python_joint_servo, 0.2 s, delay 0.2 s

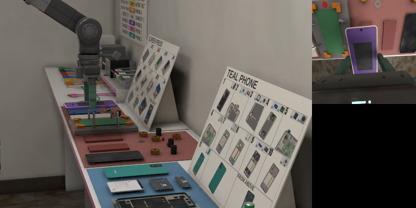R joints 3 23 101 -1 56 -3, 453 -85 124, 0 -1 -100, 2 -100 1, 74. Torso joints 354. Base. Camera 206 -1673 498, 27 93 -23, 96 -28 1
arm.servo_j([0.045, 0.400, 1.755, -0.009, 0.981, -0.061])
arm.gripper.move(0.074)
torso.move(0.354)
base.move(0.000, 0.000, 0.000)

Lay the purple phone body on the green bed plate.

arm.servo_j([-0.163, 0.447, 1.703, -0.001, 0.986, 0.158])
arm.gripper.move(0.068)
